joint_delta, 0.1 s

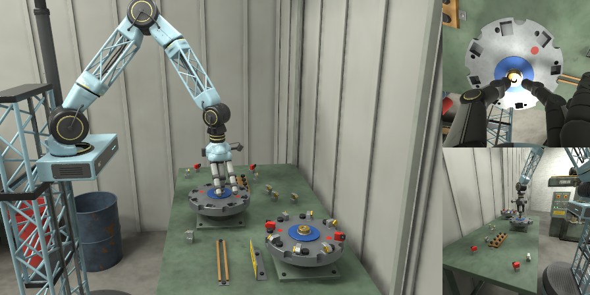R joints -26 36 -33 119 35 34 45, 625 -10 1008, 0 0 -100, 23 -97 0, 20, tips 0 -23 176, 30 125 157, 0 21 178, -30 122 160. Torso joints 625. Base. Camera 631 -1371 1595, 0 95 -31, 100 -1 -3

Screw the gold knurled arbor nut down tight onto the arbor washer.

R554484568498432482301500t500500500i500500500m500501500r500504496 B500500500
